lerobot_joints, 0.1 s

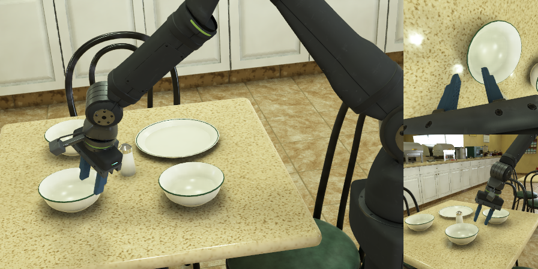R joints 21 49 82 -23 32 -40, 607 -278 823, 22 -30 -93, 54 -75 38, 40. Camera 543 998 1565, -13 -88 -46, -98 17 -5
{"j1.pos": 21.4, "j2.pos": 49.2, "j3.pos": 82.4, "j4.pos": -22.6, "j5.pos": 31.6, "j6.pos": -39.7, "grip.pos": 36}

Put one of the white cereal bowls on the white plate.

{"j1.pos": 21.8, "j2.pos": 51.2, "j3.pos": 81.3, "j4.pos": -23.1, "j5.pos": 30.6, "j6.pos": -39.5, "grip.pos": 36}
